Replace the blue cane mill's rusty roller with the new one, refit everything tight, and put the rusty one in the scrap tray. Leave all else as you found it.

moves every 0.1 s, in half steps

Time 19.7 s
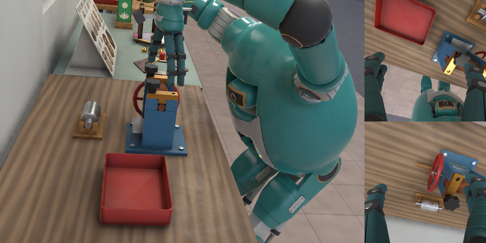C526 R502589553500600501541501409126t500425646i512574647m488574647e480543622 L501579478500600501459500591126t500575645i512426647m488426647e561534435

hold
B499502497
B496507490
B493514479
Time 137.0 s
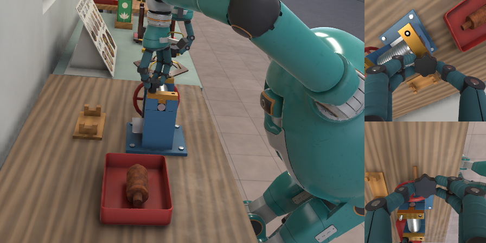C526 R508591565500600500599500515030t500476644i512523645m488523646e532551633 L496597502500600500449500414030t500524645i512477646m488477646e539535441

L500500500499618498500
L500500500499618498500m500517494e490518498
L500500500500618500500
L500500500500620500500
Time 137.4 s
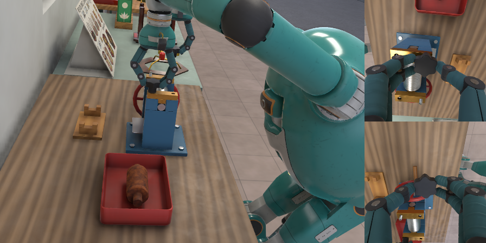C526 R508591565500600500599500515030t500476644i512523645m488523646e532551633 L496597503500600499400500497030t500524645i512477646m488477646e537540440

L500500498500618500500
L499500498500618500500e493516496
L498500500498618500500
L498500500498618500500
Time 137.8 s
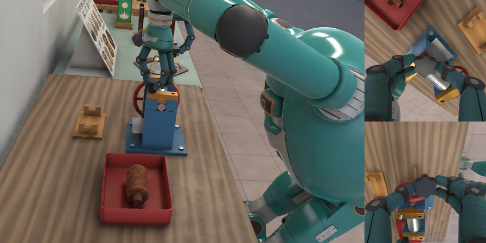C526 R508591565500600500599500515030t500476644i512523645m488523646e532551633 L496597502500600500427500568030t500524645i512477646m488477646e535544439

L498500500500618500500
L498500500500618500500t500478492i500517495e495516497
L496500499500618500500
L496500499500618500500
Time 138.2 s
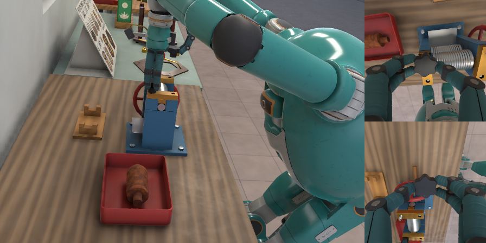C526 R508591565500600500599500515030t500476644i512523645m488523646e532551633 L496597502499600500518500598030t500524645i512477646m488477646e534548438

L496500499500618500500
L498500501498618500500e493514502
L498500501498618500500t500479492i500516495m500516495
L498500501500618500500
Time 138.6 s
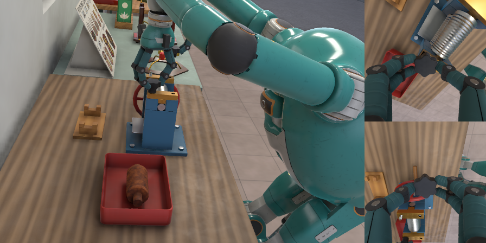C526 R508591565500600500599500515030t500476644i512523645m488523646e532551633 L496597502499600500582501558030t500524645i512477646m488477646e532552438

L498500501500618498500e496512499
L498500501500618500500t500486496i500510497m500510497
L498500501500618500500t500497499i500503499m500502499
L500500502498604500500t500501500i500499500m500499500
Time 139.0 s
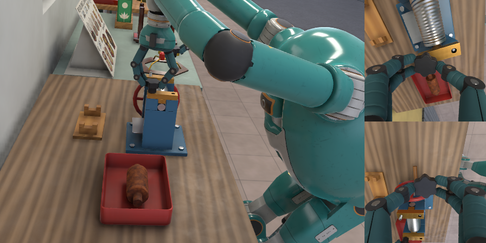C526 R508591565500600500599500515030t500476644i512523645m488523646e532551633 L496597502500600501596501473031t500525645i512477646m488477646e531556438

L500500502498560500500t500502500i500498500m500498500
L500500502500506500500t500503500i500497500m500497500
L500500500500444500500t500503500i500496500m500496500
L500500500500400500500t500503500e507484498
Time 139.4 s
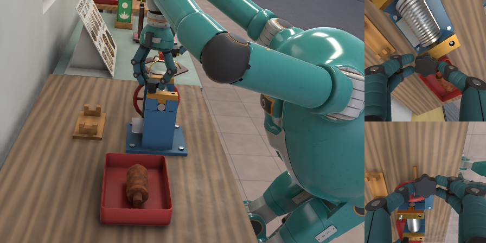C526 R508591565500600500599500515030t500476644i512523645m488523646e532551633 L496597502500600500590500456038t500529645i512473646m488474646e530556438

L500500500502386500500i500497500m500497500
L500500500501382502500
L500500500500384500500e506482499
L500500500500382500500m500499500
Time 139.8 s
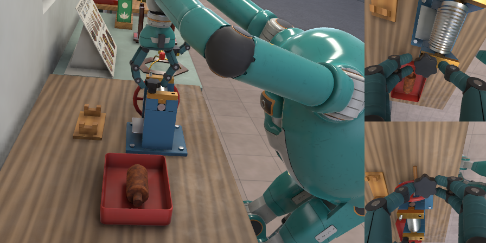C526 R508591565500600500599500515030t500476644i512523645m488523646e532551633 L496597502500600500595500530043t500531645i512471647m488471646e532553438

L500500500500382502500
L502502500500382500500e508482500
L500498500502384500500
L500498500501384502500
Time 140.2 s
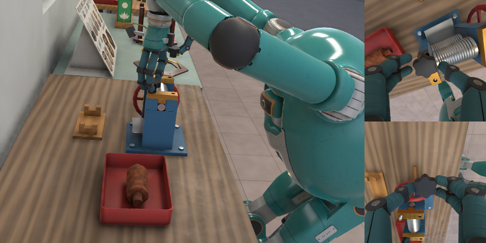C526 R508592565500600500599500515030t500476644i512523645m488523646e532551633 L496597502500600500527500596043t500531645i512471647m488470646e533549438

L500500500500384502500
L500500500500382500500e507478506
L500500502500382500500
L500500500500382500500
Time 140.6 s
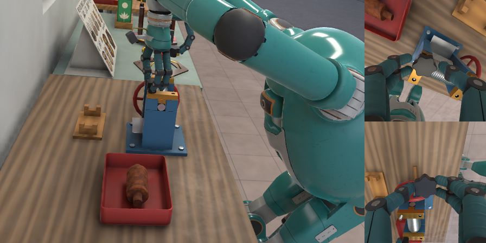C526 R508591565500600500599500515030t500476644i512523645m488523646e532551633 L496597502500600499442500582043t500531645i512471647m488470646e535545439

L500500500500384500500
L500500500501384502500e511474505
L500500500501382502500
L500498500500384500500
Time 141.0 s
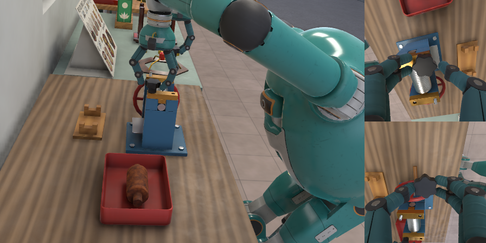C526 R508591565500600500599500515030t500476644i512523645m488523646e532551633 L496597502500600500400500507043t500531645i512471647m488470646e537540440

L500500500500384500500
L500500500500384500500
L500500500500384500500e513476507
L500500500500382502500t500495500i500505500m500505500
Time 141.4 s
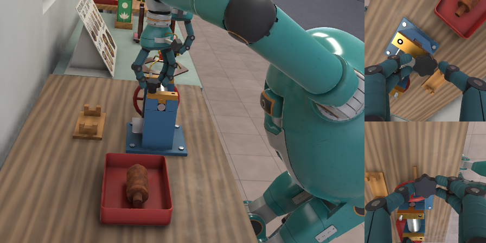C526 R508591565500600500599500515030t500476644i512523645m488523646e532551633 L496597502501600500431500428043t500531645i512471647m488470646e539536441

L500498500500382502500
L500500500502398500500t500495500i500505500
L500500500502442500500t500501500i500505500m500504500
L500500500500482500500t500501500i500499500m500504500
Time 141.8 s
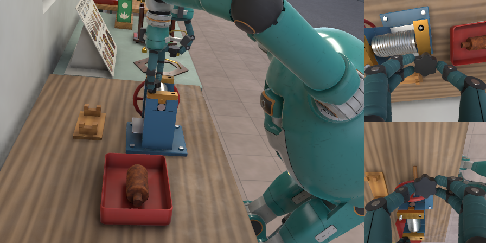C526 R508591565500600500599500515030t500476644i512523645m488523646e532551633 L496597502500600500493500400035t500527646i512475647m488475646e541532443

Li500499500m500504500
Lt500491498i500506499m500505499
Lt500483495i500513497m500511497
Li500512496
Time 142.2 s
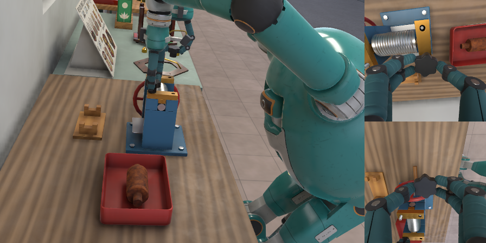C526 R508591565500600500599500515030t500476644i512523645m488523646e532551633 L496597502501600500494500400032t500526645i512477647m488477647e541532443

L500500500500514500500t500483495i500513496m500513496
L500500500500556500500t500480493i500516495m500515495
L500500500500594500500t500478491i500517494m500517494e493514494
L500500500500608500500t500479492
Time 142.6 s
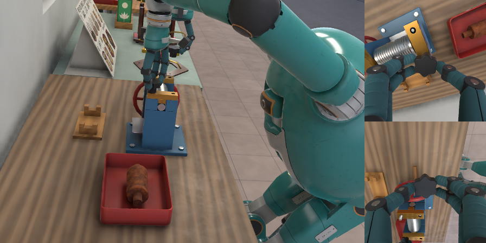C526 R508591565500600500599500515030t500476644i512523645m488523646e532551633 L496597502501600500457500410030t500525645i512477646m488477646e540534442

L500500500498610500500
L500500500498612500500
L500500500500612500500
L500500500500610500500e493516494
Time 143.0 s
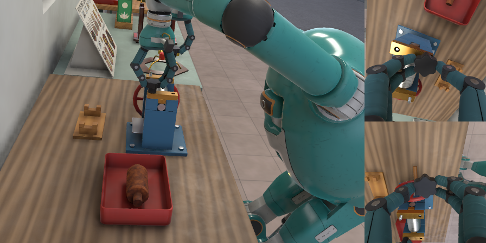C526 R508591565500600500599500515030t500476644i512523645m488523646e532551633 L496597503500600500404500472030t500524645i512477646m488478646e537539440

L498500500498610500500
L498500500498612500500t500477491i500519493m500518493
L498500500500612500500t500474489i500521492m500521492
L498500500500612500500t500472487i500524491m500523491e495514495
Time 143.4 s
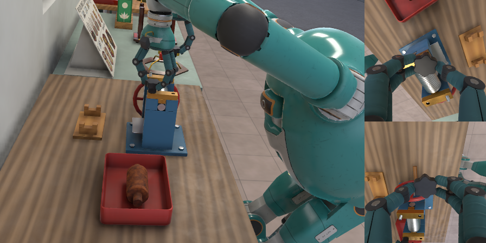C526 R508591565500600500599500515030t500476644i512523645m488523646e532551633 L496597503500600499415500553030t500524645i512477646m488477646e535544439

L498500500500610500500
L498500500500610500500t500472487
L498498500500612500500
L498498500500612500500
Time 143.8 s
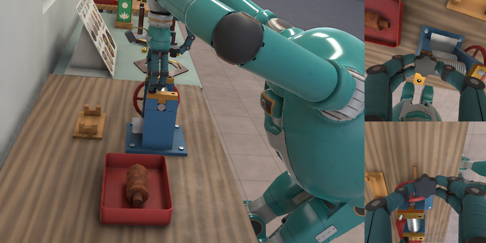C526 R508591565500600500599500515030t500476644i512523645m488523646e532551633 L496597502500600500482500598029t500524645i512477646m488477646e534547438

L496500501500612500500e494514499
L496500501500612500500
L498498501500612500500
L498498501500612500500
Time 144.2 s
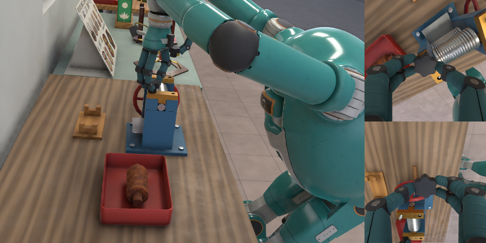C526 R508591565500600500599500515030t500476644i512523645m488523646e532551633 L496597502500600500561500579030t500524645i512477646m488478646e533551438

L498500501500610500500e496510501
L498500501500610500500
L498498501500612500500
L498500501500614500500t500471487i500525490m500524491
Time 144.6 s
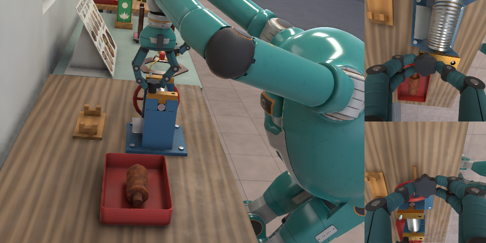C526 R508591565500600500599500515030t500476644i512523645m488523646e532551633 L496597502500600500600500508030t500524645i512477646m488478646e531554438

L500500502500612500500e495510503
L500498502498612500500
L500498502499600498500
L500500502500560498500
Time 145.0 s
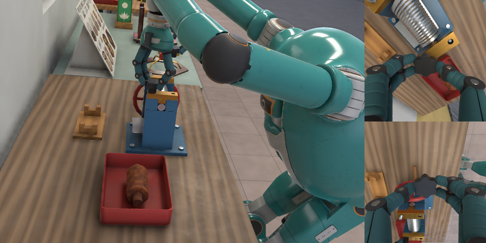C526 R508591565500600500599500515030t500476644i512523645m488523646e532551633 L496597502500600500576500435029t500524645i512478646m488478646e530557438

L496500499500522500500
L495498497t500472487i500519493m500522491
hold
L495498497500500502500t500482493i500512496m500515495
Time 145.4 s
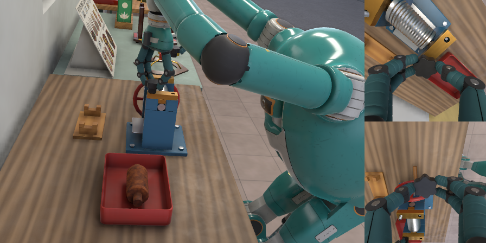C526 R508591565500600500599500515030t500476644i512523645m488523646e532551633 L496597503501600501570500429028t500524645i512481645m488478646e530558439

L495498497500494502500t500495499i500503499m500504499
L495498497500490500500t500501500i500499500m500499500
L495500495500492500500t500502500i500498500m500498500
R497498495500496500500 L497498495t500502500i500496500m500497500
